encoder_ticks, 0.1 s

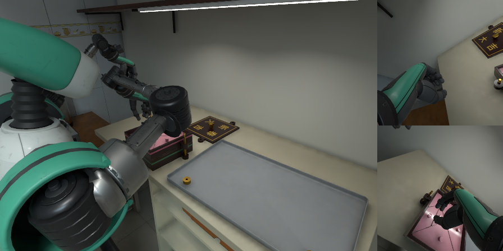R joints 114 -12 -86 81 64 -89 89, 455 227 150, 1 4 -100, 100 8 1, 18, tips 15 30 125, 24 62 125, 7 63 125, -10 42 62, -22 40 56. L joints 70 69 -20 99 65 -98 23, 528 430 245, 1 0 -100, -98 -18 -1, 18, tips 15 -30 124, 21 -63 125, 4 -63 125, -12 -64 121, -28 -65 109. Torso joints 187. Base. Camera 37 -533 529, 59 66 -46, 73 -68 -3
3341,1917,1064,2969,2778,1031,3056,18,15,30,125,24,62,125,7,63,125,-10,42,62,-22,40,56,2850,2828,1820,3176,2789,934,2313,18,15,-30,124,21,-63,125,4,-63,125,-12,-64,121,-28,-65,109,187,0,0,2048

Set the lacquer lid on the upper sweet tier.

3349,1916,1071,2964,2784,1025,3049,18,15,30,125,24,62,125,7,63,125,-10,42,64,-22,40,58,2850,2828,1820,3176,2789,934,2313,18,15,-29,124,21,-63,125,4,-63,125,-12,-63,121,-28,-65,109,187,0,0,2048
